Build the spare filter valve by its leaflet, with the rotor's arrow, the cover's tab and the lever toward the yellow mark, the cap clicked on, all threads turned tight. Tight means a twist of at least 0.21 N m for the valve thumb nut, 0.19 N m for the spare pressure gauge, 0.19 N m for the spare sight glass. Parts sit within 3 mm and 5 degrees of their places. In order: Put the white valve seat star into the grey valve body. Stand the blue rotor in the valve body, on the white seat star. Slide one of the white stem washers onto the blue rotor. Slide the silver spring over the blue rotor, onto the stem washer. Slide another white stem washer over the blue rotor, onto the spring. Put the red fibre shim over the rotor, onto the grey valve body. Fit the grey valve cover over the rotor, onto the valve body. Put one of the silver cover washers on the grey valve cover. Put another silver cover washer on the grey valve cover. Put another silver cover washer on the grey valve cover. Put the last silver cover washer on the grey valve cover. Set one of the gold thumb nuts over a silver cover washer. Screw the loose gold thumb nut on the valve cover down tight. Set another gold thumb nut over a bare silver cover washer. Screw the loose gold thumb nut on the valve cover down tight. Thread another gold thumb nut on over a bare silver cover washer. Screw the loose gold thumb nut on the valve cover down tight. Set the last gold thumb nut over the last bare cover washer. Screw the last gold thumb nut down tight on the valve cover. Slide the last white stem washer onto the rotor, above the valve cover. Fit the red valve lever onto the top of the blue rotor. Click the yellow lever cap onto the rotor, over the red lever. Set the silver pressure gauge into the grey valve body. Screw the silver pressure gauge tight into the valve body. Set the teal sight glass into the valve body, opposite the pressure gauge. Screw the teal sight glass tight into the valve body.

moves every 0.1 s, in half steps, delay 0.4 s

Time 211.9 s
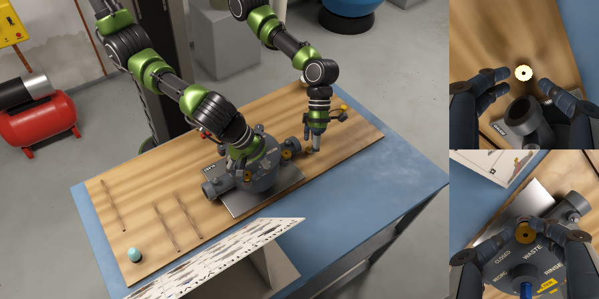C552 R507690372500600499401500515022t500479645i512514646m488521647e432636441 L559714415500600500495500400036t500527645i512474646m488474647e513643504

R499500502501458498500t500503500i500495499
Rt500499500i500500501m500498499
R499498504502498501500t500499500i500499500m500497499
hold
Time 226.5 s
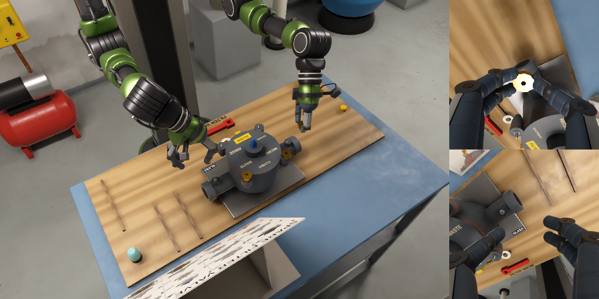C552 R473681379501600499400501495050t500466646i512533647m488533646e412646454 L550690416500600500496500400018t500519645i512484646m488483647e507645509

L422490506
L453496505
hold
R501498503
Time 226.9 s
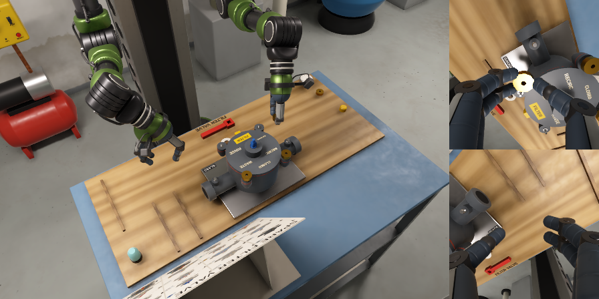C552 R450681383501600499400501502050t500466646i512533647m488533646e405648463 L528682417500600500496500400018t500519645i512484646m488484646e501647514

hold
hold
hold
hold
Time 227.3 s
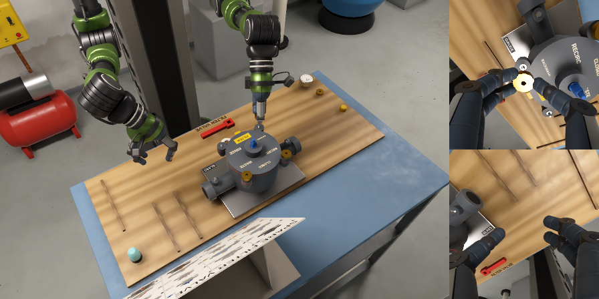C552 R447682383500600499400500503050t500466646i512533647m488533646e404648464 L518681417500600500496500400018t500519645i512484646m488484646e499648516

R501500503 L501500503
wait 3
L499518502
L499536504
L499542504501500498500
L499534504
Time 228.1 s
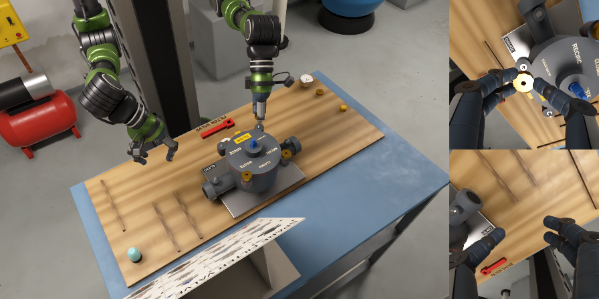C552 R447682383500600499400500503050t500466646i512533647m488533646e404648464 L518681417500600500496500400018t500519645i512484646m488484646e499648516

L499526502
L499520502
L499512502
hold
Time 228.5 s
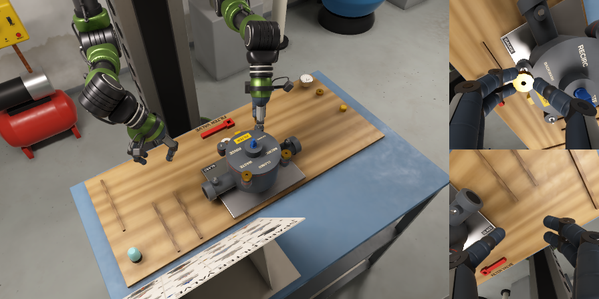C552 R447682383500600499400500503050t500466646i512533647m488533646e404648464 L518686418500600500496500400018t500519645i512484646m488484646e499648518

hold
L499502504500542500500
L499502504502586501500
L499502504502614501500
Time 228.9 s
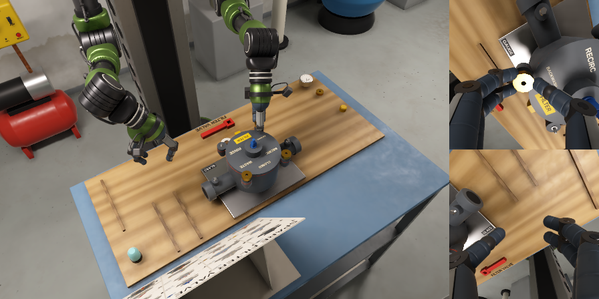C552 R447682383500600499400500503050t500466646i512533647m488533646e404648464 L518690418500600500496500400017t500519645i512484646m488484646e498648518

L499502504499614502500
L499502504499582502500
Lt500493498i500505499m500505499
Lt500498500i500502500m500502500
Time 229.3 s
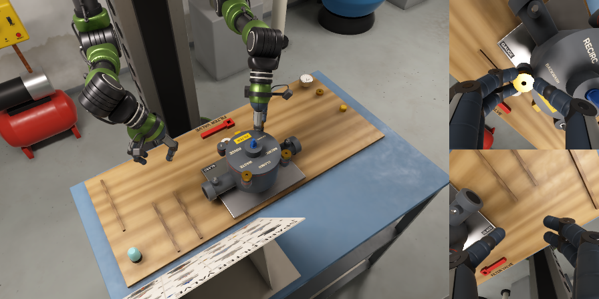C552 R447682383500600499400500503050t500466646i512533647m488533646e404648464 L518690418501600501474501403017t500519645i512485646m488485646e499648517

L499500504t500501500i500499500m500499500
R499498502 Lt500502500i500498500m500498500
Lt500503500i500497500m500497500
Lt500504500i500496500m500496500
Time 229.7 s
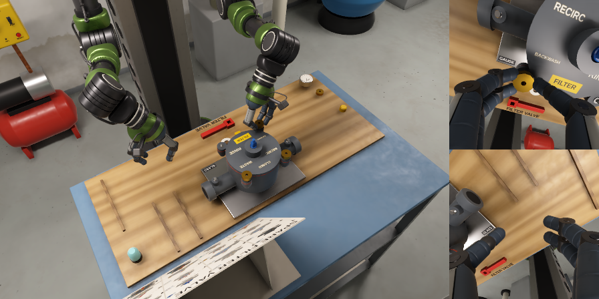C552 R447682383500600499400500503050t500466646i512533647m488533646e404648464 L518690418501600500428500430017t500519645i512484646m488484646e502646511

Lt500505500i500493500m500493500
Lt500503500
L501498507i500496500
L503496525
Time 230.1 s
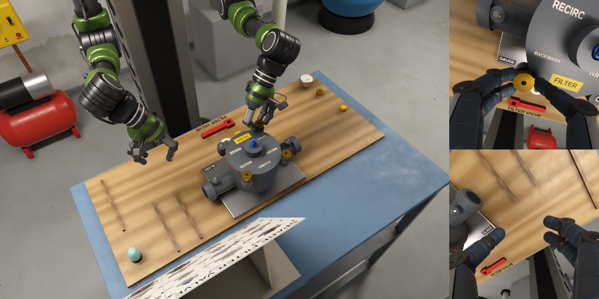C552 R447682383500600499400500503050t500466646i512533647m488533646e404648464 L518690418500600500428500431022t500522645i512482646m488482646e502646511

L506496543
L515496553
L529498552
L546500531
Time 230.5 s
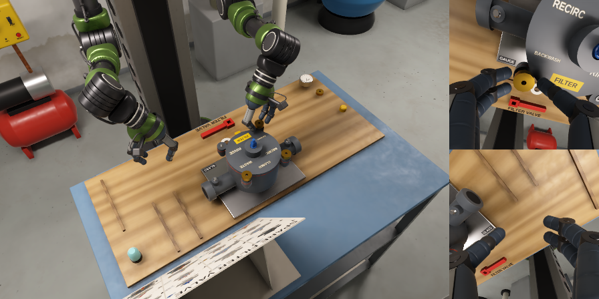C552 R447682383500600499400500503050t500466646i512533647m488533646e404648464 L518690418500600500428500431033t500526645i512476646m488476646e502646511

L557500503t500495499
L546500471t500495499
L523500449t500498500
L495500442
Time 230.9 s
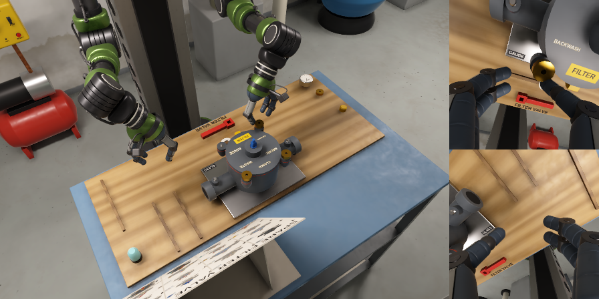C552 R447682383500600499400500503050t500466646i512533647m488533646e404648464 L520689426500600500427500431038t500530646i512475646m488475646e501648517

L473498450t500503501
L452498474t500506502
L441498502t500507502
L453498531
